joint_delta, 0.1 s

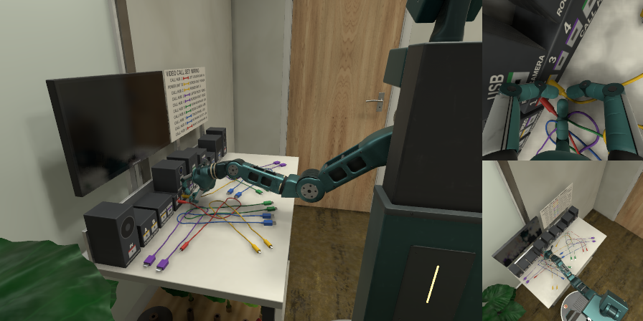R joints -81 42 60 11 -26 168, 176 707 31, 4 60 -80, -5 -80 -60, 15, tips 0 -16 136, 14 8 136, -13 8 136. Torso joints 547. Base. Camera -699 286 535, 91 22 -35, 23 -97 -1

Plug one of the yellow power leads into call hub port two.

R500501500498500501510t500496502i503502501m494503501
